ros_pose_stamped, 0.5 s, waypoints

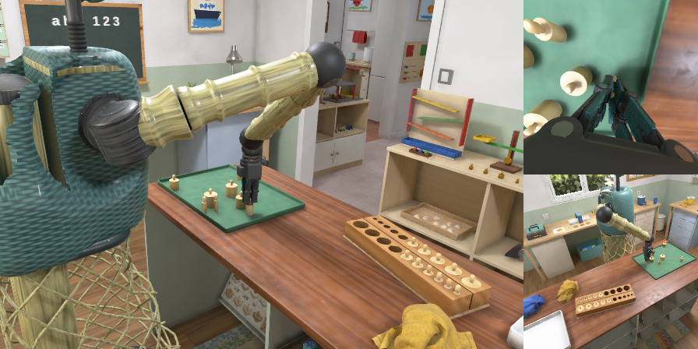R 583 -11 71, -1 0 -100, -20 -98 0, 5. Base. Camera -284 -1191 727, 57 74 -36, 80 -60 3
pose: {position: {x: 0.5828, y: -0.0105, z: 0.0709}, orientation: {x: 0.995, y: -0.103, z: -0.004, w: 0.001}}
gripper: {position: 0.0055}
base: {forward: 0.0000, left: 0.0000, turn_left: 0.000}

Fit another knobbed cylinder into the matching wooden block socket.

pose: {position: {x: 0.5973, y: -0.0395, z: 0.1257}, orientation: {x: 0.995, y: -0.103, z: -0.004, w: 0.001}}
gripper: {position: 0.0000}
